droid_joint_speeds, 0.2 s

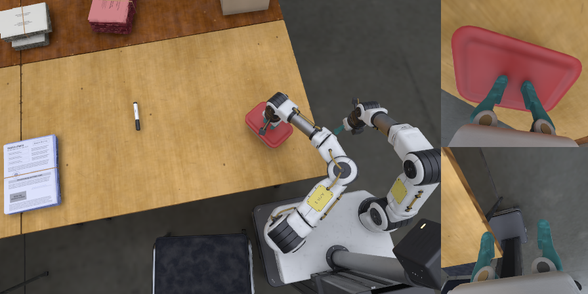R joints -4 15 -6 120 2 45 -4, 410 -191 85, 0 0 -100, 0 -100 0, 72. L joints -60 65 -80 96 -115 -78 91, 496 114 90, 0 1 -100, 85 52 1, 23. Torso joints 513. Camera 93 380 1264, 28 -4 -96, -19 -98 -2

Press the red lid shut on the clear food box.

[0.00, 0.01, 0.00, -0.01, 0.00, 0.00, 0.00, 0.00, 0.01, 0.01, 0.01, -0.01, 0.01, 0.01, 0.00, 0.67, -0.001]
